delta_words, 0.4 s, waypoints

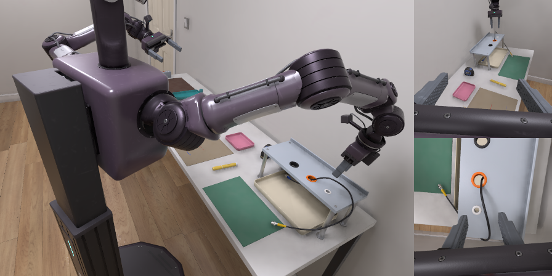R 466 479 604, -15 97 18, 79 1 61, 48. L -140 292 1114, 80 33 -49, -57 22 -79, 110. Base. Camera 719, 4 54 84, 100 -8 0

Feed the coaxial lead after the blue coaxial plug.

R right 21 down 45 near 17 tipaway 8 tipleft 6 close 16 L right 0 B500500500
